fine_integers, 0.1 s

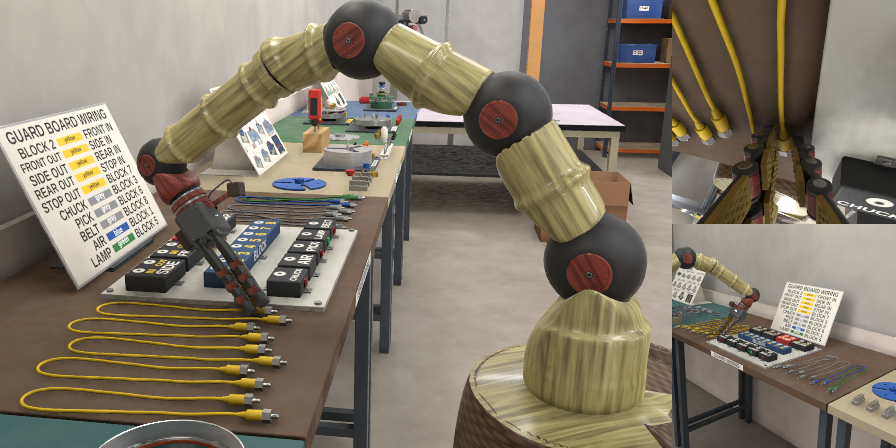R 449 -305 885, -49 44 -76, -36 -89 -29, 13. Base. Camera 573 812 1322, -22 -94 -27, -97 23 1
44939,-30474,88503,-25991,3706,8126,1302,0,0,0

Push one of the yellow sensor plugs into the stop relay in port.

44850,-30613,88202,-26086,3766,8142,0,-6,9,-4
